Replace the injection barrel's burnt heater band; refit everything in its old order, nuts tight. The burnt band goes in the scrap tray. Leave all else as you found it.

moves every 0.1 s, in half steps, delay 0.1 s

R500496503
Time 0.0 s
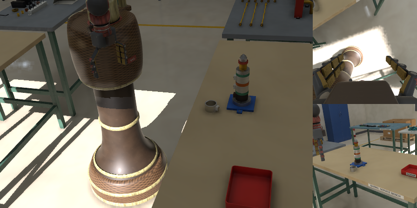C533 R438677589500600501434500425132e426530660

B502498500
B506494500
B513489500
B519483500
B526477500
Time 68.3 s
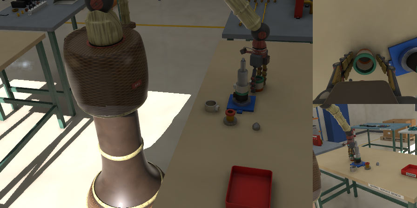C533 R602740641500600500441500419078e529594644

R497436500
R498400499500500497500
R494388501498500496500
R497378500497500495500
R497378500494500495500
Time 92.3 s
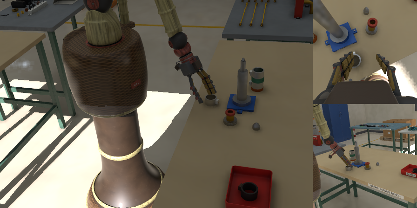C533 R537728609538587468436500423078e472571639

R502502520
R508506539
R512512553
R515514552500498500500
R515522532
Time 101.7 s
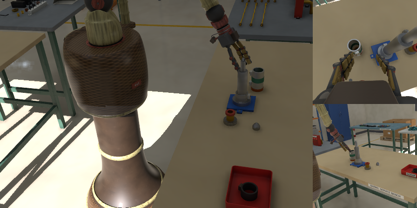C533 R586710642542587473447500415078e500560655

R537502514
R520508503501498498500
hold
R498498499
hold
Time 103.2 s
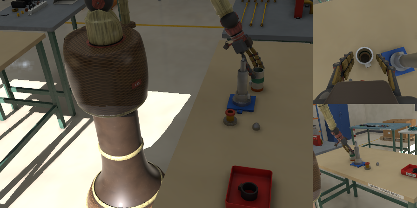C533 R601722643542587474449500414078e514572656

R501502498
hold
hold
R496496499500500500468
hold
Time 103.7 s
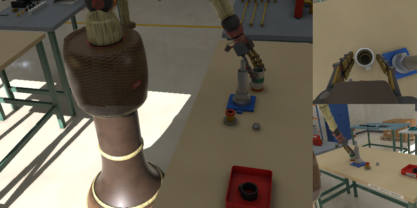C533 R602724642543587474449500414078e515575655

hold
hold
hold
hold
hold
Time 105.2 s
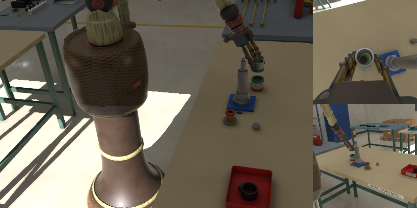C533 R600709639543587474448500415056e510563654

R470404467500504500500
R467406461500506500500
R460414454499508502500
R454422446
R445438437499506502500e461450472
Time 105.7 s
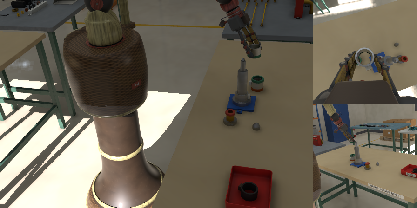C533 R592686630542587472444500417056e499544649

R440454430500506500500e465462467
R443472433500506500500e473476469
R452486442e481488475
R465494460497504500500e492498484
R477496477
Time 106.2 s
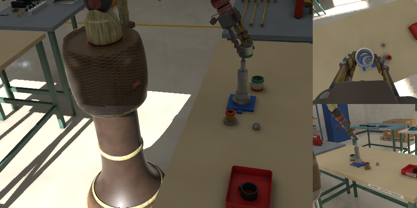C533 R580678614541587472442501419056e488534642

R487498490
R492496497500500500500
hold
hold
hold
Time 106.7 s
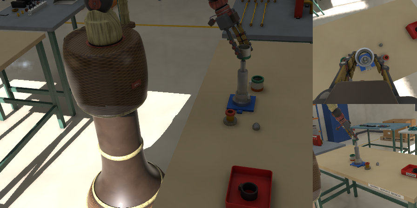C533 R578678612540587470441500419056e486534641

R496518499
R496542502
R494560501
R497558500
R494550501
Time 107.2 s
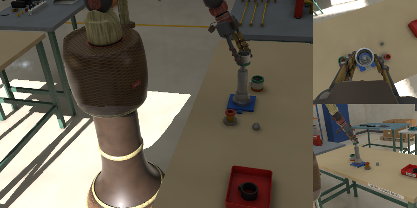C533 R578688612540587470441500420056e489540640

R494542501
R494542501
R496550499
R497560500
R497568500
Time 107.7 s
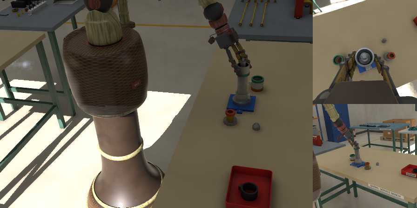C533 R577701612540587470441500420056e492551640

R496574502
R496572499
R496560499e524558499
R496548499
R497532500
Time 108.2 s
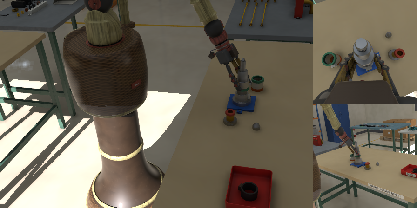C533 R577719612540587470441500419056e496567639

R496520502500500500522
R497506500
hold
hold
hold
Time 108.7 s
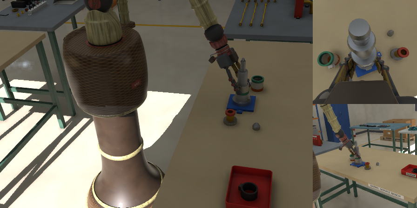C533 R578723612540587470441500420056e497572639

hold
hold
hold
hold
hold
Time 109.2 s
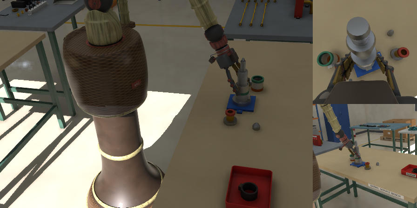C533 R578723612540587470441500420077e497572639

hold
hold
R474488517
R452478536
R438468563503500502500
R445466576507500508500
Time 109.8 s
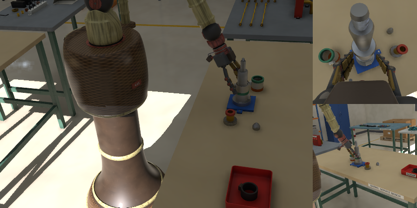C533 R573722615540587470441500419078e493570641

R480476574510500513500
R520490562514500518500
R546498549514500521500
R551500535514500518500
R549498525512500517500
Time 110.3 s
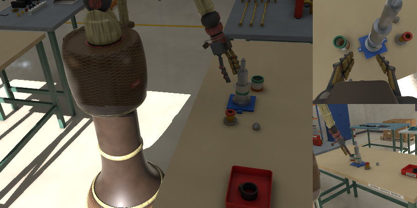C533 R572717632530593477441500420078e504559648

R545494520513500515500e566506496
R547494521513500515500e547522496
R561496523515500517500
R574498522515500520500
R576508519517500521500
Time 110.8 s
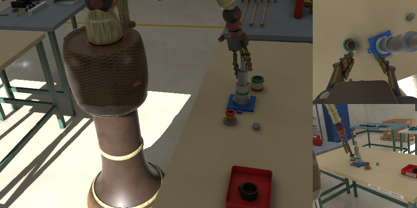C533 R585717637516598487440499420078e518559647

R575516518518500519500
R560524514515500517500
R534524509510500510500
R511516506
R499504502
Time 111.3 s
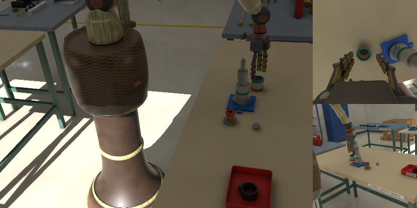C533 R602722641499600500440499420078e529576645

hold
hold
R498498499
hold
hold
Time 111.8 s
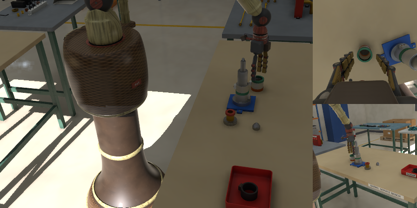C533 R602723642500600500440500420078e529577644

R497514500
R497532500
R494548501
R497550500
R497548500
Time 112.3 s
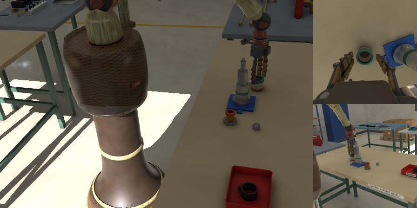C533 R603730642499600500440500420078e531582644

R496540499
R497526500
R496516499
R497506500
hold
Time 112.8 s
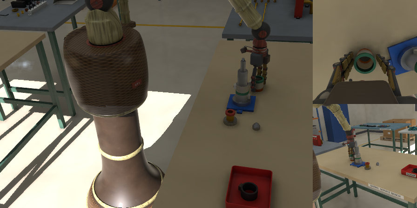C533 R603740642500600500440500420078e533589644

hold
R496496499500500500468
hold
hold
R497496500
hold
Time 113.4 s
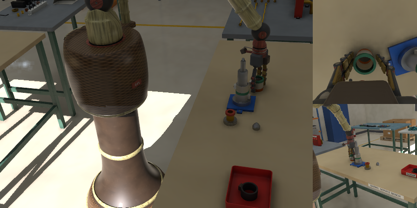C533 R603740641500600500440500420073e534590644

hold
hold
hold
hold
hold
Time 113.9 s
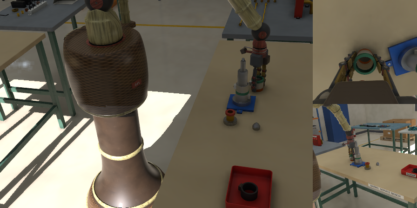C533 R603740641500600500440500420057e534590644

R497492500
R496468499
R495438496
R495404493
R489386491
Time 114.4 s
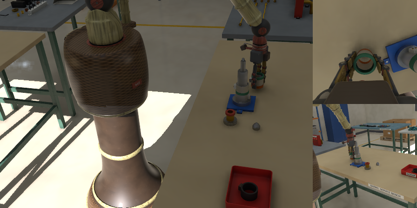C533 R602733641500600500440500420057e532585644

R487378487
R487380485
R485382483
R484382482
R480382480
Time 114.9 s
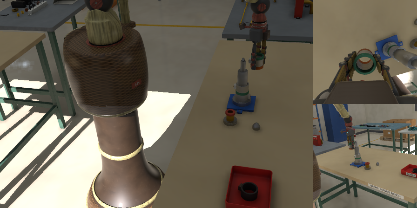C533 R600705638500600500441500420057e523564643

R477386474
R467398458
R452414442
R438440426
R432464418
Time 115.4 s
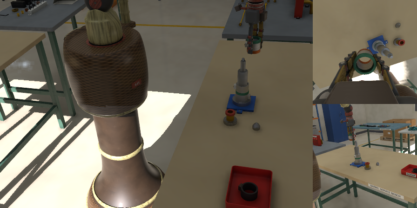C533 R592681628500600500441500420057e510546639

R438484423
R448492436
R464496459
R476496476
R489494491
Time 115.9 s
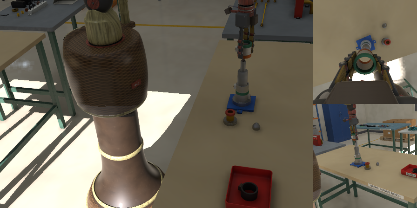C533 R579679612500600501440500420057e502539631

hold
hold
hold
hold
R496494499
R496494499
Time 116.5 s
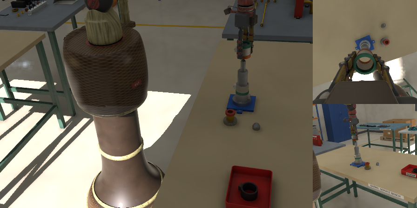C533 R579678612500600500440500420057e501539630

hold
R497498500
R496518499
R496542499
R496562499
R497566500
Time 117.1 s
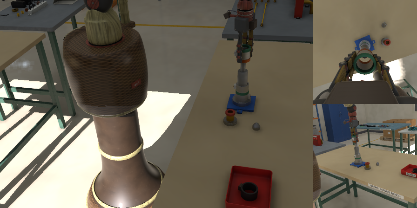C533 R578685611499600500440500420057e503541630

R497556500
R494546501
R494548501
R494558501
R497562500
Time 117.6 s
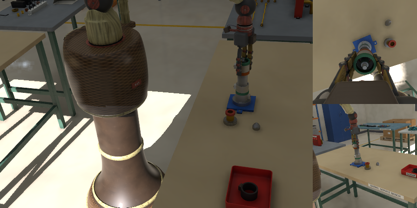C533 R578700612499600500440500420057e510549628

R498558499
R498542499
R496526499500500497521
hold
R494498501500500500500
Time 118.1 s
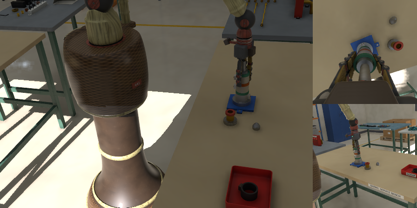C533 R578713611500600500440500420057e516558627

hold
hold
hold
hold
hold
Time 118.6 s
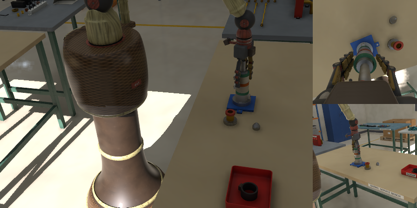C533 R578713611500600500440500420078e516559627

hold
hold
R497470500
R497442500
R498408499
R490396500500498500500
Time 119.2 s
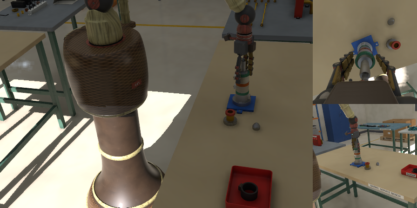C533 R578706611500600500440500420078e514555627

R481396498500488500500
R460416499500476500500
R436460498500460500500
R415502495500446500500
R407542488500436503500
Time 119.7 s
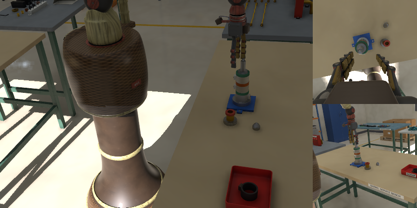C533 R569688611501600500458500409078e501540629

R416558477500430503500
R437570458499426502500
R461572436499422502500
R489566420500426500500
R508560412500432500500
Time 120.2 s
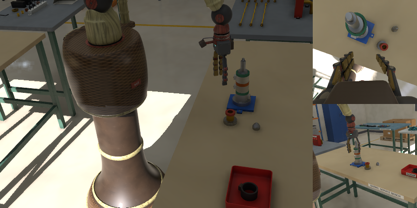C533 R554704601500600500521500402078e501543622

R520556409498434499500
R522556413498436499500
R520554429498442499500
R515552448497450498500
R508540471497466498500
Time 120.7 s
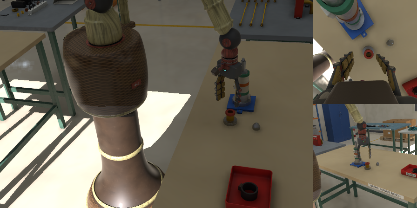C533 R559719580499600501568501427078e508559607

R501524488498480499500
R500508497498490499500
hold
hold
hold
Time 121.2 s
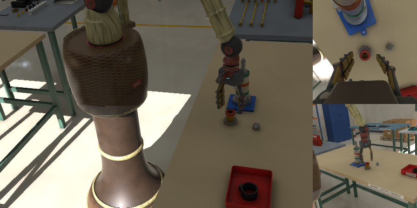C533 R560725578500600500578500437078e510565604

R496520499
R496546499
R496564499
R498558499
R498544499
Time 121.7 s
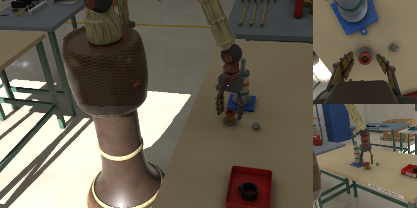C533 R560734577500600500578500437078e513572602

R494528501498500499468
R497510500
hold
R497496500
hold
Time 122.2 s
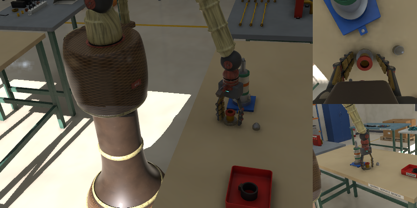C533 R560740578500600500578500437076e515577601

Re513508490
hold
hold
hold
hold
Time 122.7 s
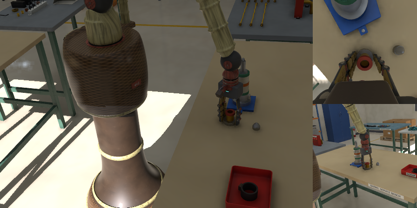C533 R560740578500600500578500437057e516577601

R497492500
R499470502500496500500
R500440503500490500500
R503406505500476500500
R501388511500460500500
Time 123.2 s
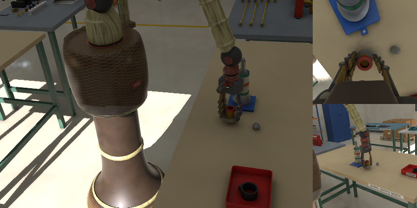C533 R560733578500600500581500441057e514573602

R504380514500446500500
R505382517502438501500
R509382517502432501500
R511384519502430501500
R511384521500426500500
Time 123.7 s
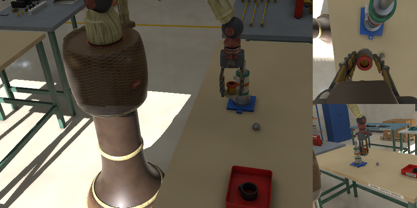C533 R562705582500600500599500488057e505553609

R513388528500424500500
R523398546500418500500
R531414565500412503500
R543442582500414503500
R549466590500420500500
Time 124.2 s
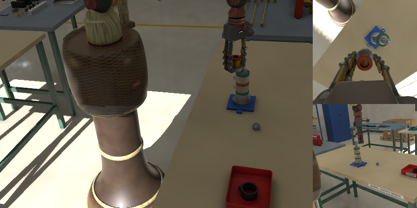C533 R568681593499600499583501555057e497538620

R545486586501434498500
R536492571501448498500
R521494547501464498500
R510494526501478498500
R503494510
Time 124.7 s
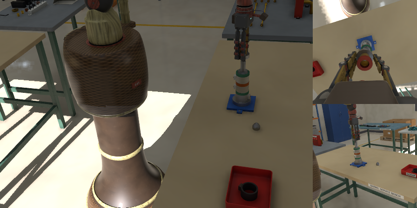C533 R578679611500600499548501588057e500538630

hold
hold
R497494500500500500500
hold
hold
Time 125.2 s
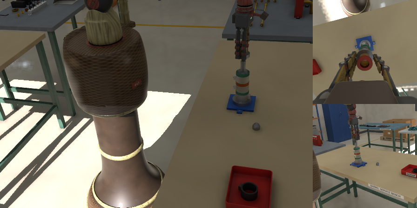C533 R578678611500600500546500589057e501539630

hold
hold
R498512499
R500526500
R500534500
R500528500
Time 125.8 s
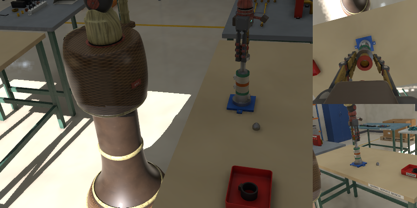C533 R579682611500600500546500589057e502540630

R497526500
R494524501
R494524501
R497526500
R497526500
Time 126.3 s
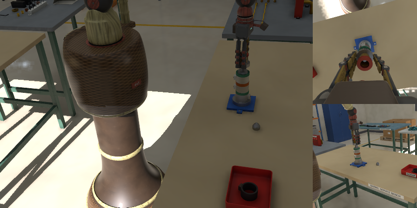C533 R579690612500600500546500589057e506545629

R497522500
R496516499
R497510500501508498500
R497502500501546498500
R497498500500588500500
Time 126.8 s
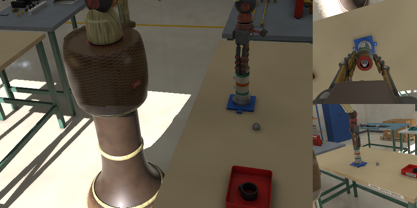C533 R579696611500600500550500587057e509548628

R497498500500614500500
R497498500500618500500
R499498502500620500500
R499498502500620500500
R499498502501620498500
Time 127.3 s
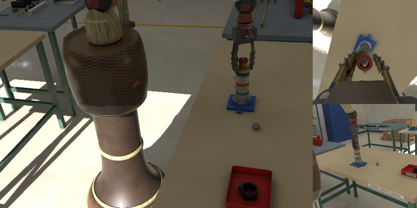C533 R578696611500600500600500506057e509549628

R499498502501618498500
R500498503501618498500
R500498503501618498500
R500498503501620498500
R502498501501620498500
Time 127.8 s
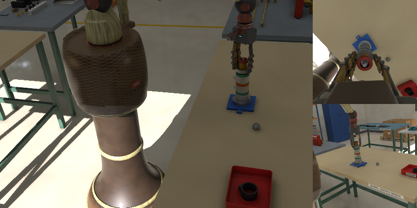C533 R578696611499600500556500417057e509549628

R502498501500620497500
R502498501500618497500
R502498501500618497500
R503498500500620497500
R503498500500620497500
